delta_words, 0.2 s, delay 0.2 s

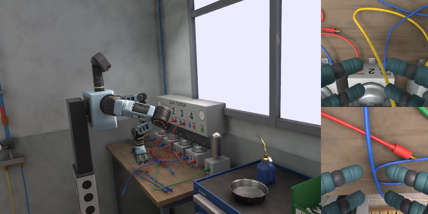R -171 631 1503, 0 100 -1, 42 -1 -91, 23, tips 19 -20 109, 19 20 109, -19 20 109, -19 -20 109. L -170 472 1973, 0 100 0, -44 0 90, 24, tips 19 20 109, 19 -20 109, -19 -19 109, -19 20 110. Base. Camera 674, -1 17 99, 100 7 0

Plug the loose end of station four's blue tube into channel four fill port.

R right 6 down 40 away 4 ccw 2 close 1t500500499i500500500m500500500r500500500 L right 0 tipaway 0 close 1t500500500i500500500m500499500r500500500 B500500500
